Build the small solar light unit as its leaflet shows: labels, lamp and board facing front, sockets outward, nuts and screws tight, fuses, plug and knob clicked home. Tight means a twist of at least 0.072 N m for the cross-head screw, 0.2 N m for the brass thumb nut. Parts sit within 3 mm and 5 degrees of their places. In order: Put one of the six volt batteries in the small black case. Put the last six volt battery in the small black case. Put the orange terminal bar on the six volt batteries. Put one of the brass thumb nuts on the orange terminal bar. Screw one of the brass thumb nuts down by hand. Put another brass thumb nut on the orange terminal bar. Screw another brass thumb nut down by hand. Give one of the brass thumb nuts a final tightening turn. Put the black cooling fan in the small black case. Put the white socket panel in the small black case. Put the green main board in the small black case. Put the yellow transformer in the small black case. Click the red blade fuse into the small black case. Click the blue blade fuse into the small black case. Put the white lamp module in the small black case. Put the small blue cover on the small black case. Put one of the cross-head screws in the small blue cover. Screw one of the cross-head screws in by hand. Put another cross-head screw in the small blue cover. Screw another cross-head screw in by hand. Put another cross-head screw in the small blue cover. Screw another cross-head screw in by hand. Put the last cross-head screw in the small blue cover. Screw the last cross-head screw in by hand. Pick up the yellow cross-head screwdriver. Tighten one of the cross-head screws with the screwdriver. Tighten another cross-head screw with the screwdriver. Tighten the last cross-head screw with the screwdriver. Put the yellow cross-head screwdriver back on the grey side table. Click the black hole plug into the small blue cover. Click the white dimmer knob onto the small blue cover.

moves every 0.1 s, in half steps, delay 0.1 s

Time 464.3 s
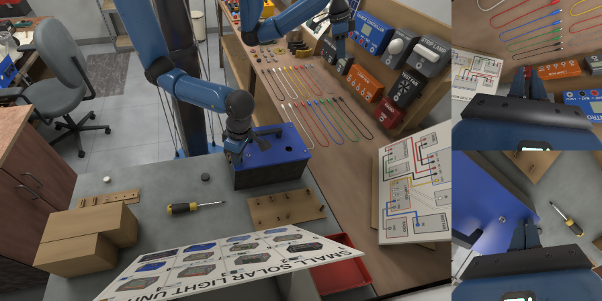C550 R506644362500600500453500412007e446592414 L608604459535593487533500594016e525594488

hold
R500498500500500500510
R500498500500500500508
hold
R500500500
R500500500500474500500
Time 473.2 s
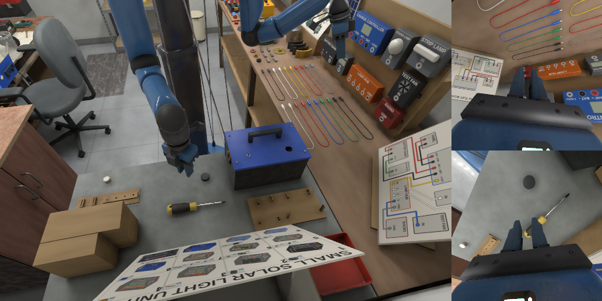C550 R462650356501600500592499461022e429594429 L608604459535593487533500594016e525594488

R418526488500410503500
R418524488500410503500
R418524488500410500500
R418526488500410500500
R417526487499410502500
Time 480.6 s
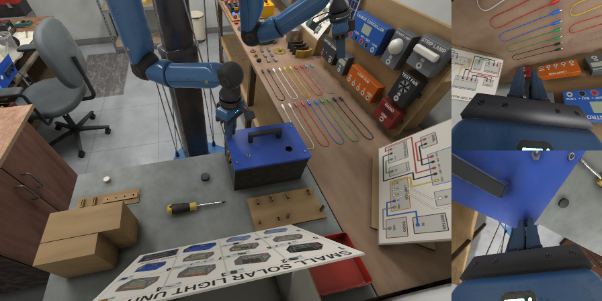C550 R501642393500600500437500422007e430594428 L608604459535593487533500594016e525594488

hold
R497502500
R497498500
R497502500
R500508500
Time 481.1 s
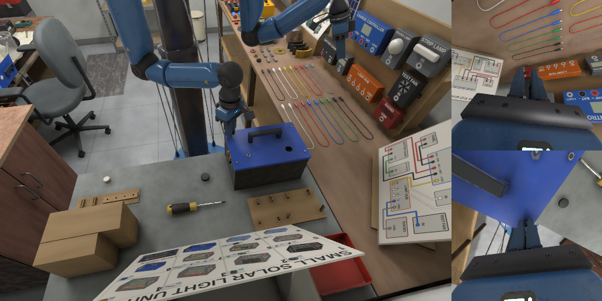C550 R501642393500600500437500422007e430594428 L608604458535593487533500594016e525594488

hold
hold
hold
R499508502
hold
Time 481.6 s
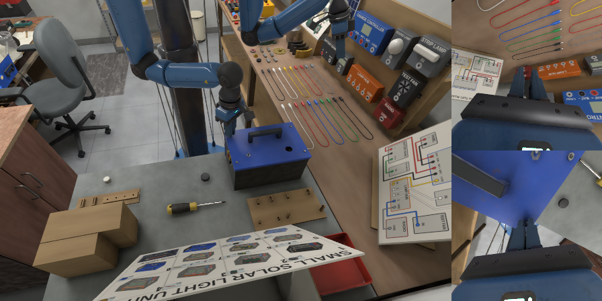C550 R501642393500600500437500422007e430594428 L608604459535593487533500594016e525594488

R499502502
R497498500
R497502500
R500508500
hold
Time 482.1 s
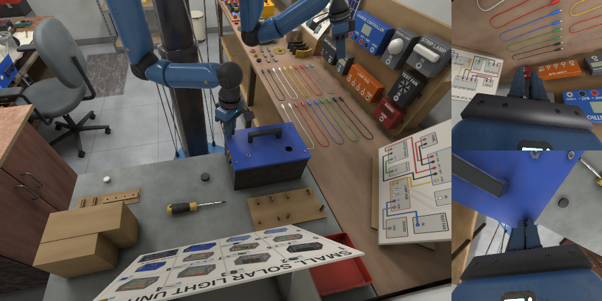C550 R500642393500600500437500422007e430594428 L608604458535593487533500594016e525594488

hold
hold
R500504500
R500506500500508500500
R499504502500546500500
R499504502500588500500
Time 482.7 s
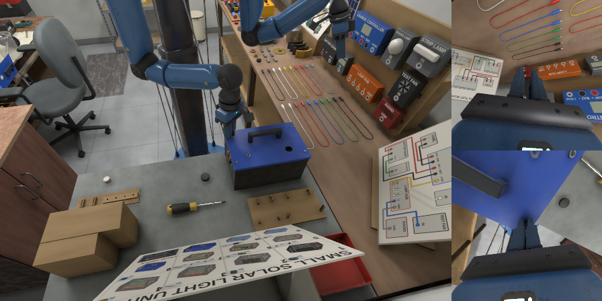C550 R500643393500600500437500423007e430594428 L608604459535593487533500594016e525594488

R499504502500606500500
R500502503500608500500
R500502503500608500500
R500504503500610500500
R500504503500610500500
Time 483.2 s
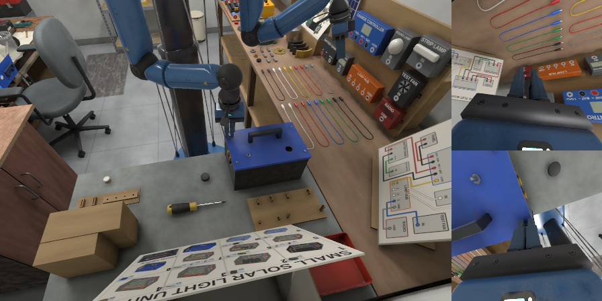C550 R500643393500600500400500508007e429594428 L608604458535593487533500594016e525594488

R502504501501608498500
R502504501501608498500
R502504501500610500500
R502504501500610500500
R502504501501608498500
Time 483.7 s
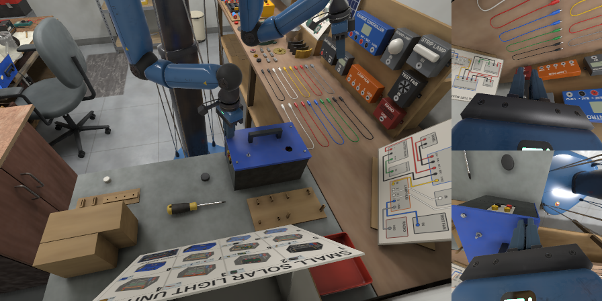C550 R500643393500600499457500590007e429594428 L608604459535593487533500594016e525594488

R503504500501608498500
R503504500500610500500
R503504500500610500500
R503504500501608498500
R503504500501608498500
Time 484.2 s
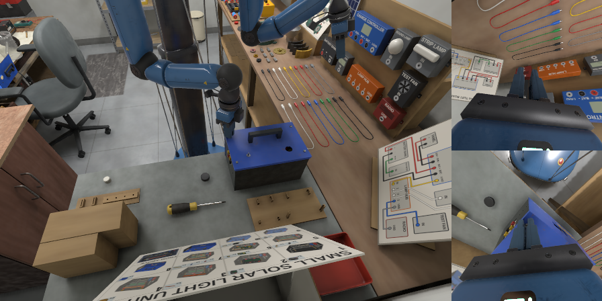C550 R500644393500600500548500588007e429594428 L608604459535593487533500594016e525594488

R503502500500610500500
R501504498500610500500
R501504498500608500500
R501504498500610500500
R501502498500610500500
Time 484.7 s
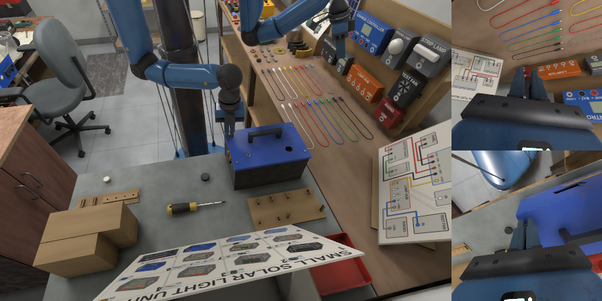C550 R500644393500600500600500503007e429594428 L608604459535593487533500594016e525594488

R501504498500610500500
R501504498500610500500
R498502499500608500500
R498502499499608502500
R500504500499608502500
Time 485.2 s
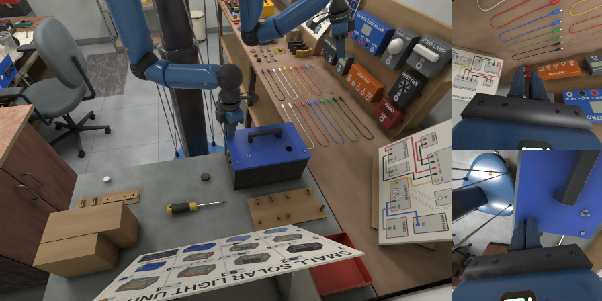C550 R501644393500600501543500410007e429594428 L608604459535593487533500594016e525594488

R500504500500602500500
R500502500500564500500
hold
hold
R499502502500500500500
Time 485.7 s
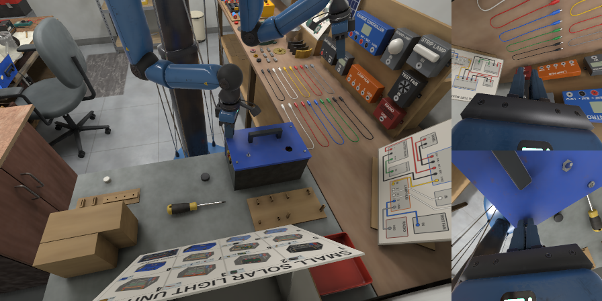C550 R501644393500600500475500403007e429594428 L608604459535593487533500594016e525594488

R499502502500500500510
R499500502500500500508
R499498502500492500500
R500498500500452500500
R500500500500412500500
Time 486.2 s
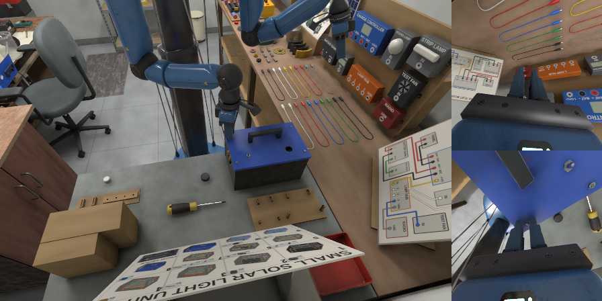C550 R500643393500600500483500402016e429594428 L608604459535593487533500594016e525594488

R500500500500396500500
R500500500500392500500
R500500500500392500500
R500500500500392500500
R500498500500392500500
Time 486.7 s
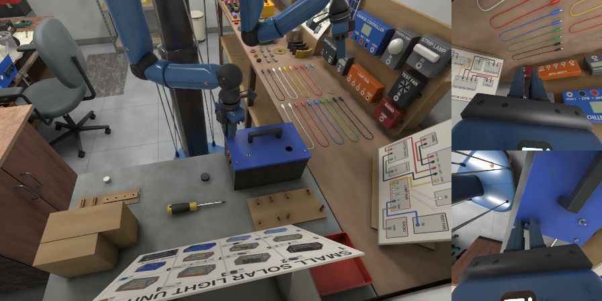C550 R500644393500600500574500433015e429594428 L608604459535593487533500594016e525594488

R500498500500392500500
R500500500500392500500
R500500500500392500500
R500500500500392500500
R500500500500392500500
